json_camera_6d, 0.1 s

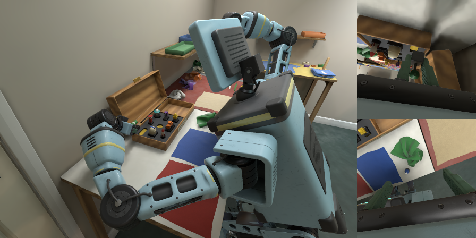R 237 -277 918, -3 84 55, 54 -45 71, 110. L -218 52 816, 26 21 94, -93 -22 31, 23. Base. Camera 1374, 3 -84 -55
{"right": {"position": [0.237, -0.277, 0.918], "rotation": [-0.844, -0.313, 0.436, 0.536, -0.450, 0.714], "gripper": 0.110}, "left": {"position": [-0.218, 0.052, 0.816], "rotation": [-0.273, 0.953, -0.133, -0.925, -0.222, 0.307], "gripper": 0.023}, "base": [0.000, 0.000, 0.000]}

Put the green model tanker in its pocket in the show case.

{"right": {"position": [0.237, -0.277, 0.918], "rotation": [-0.844, -0.313, 0.436, 0.536, -0.450, 0.715], "gripper": 0.110}, "left": {"position": [-0.202, 0.038, 0.842], "rotation": [-0.272, 0.953, -0.132, -0.925, -0.222, 0.307], "gripper": 0.016}, "base": [0.000, 0.000, 0.000]}
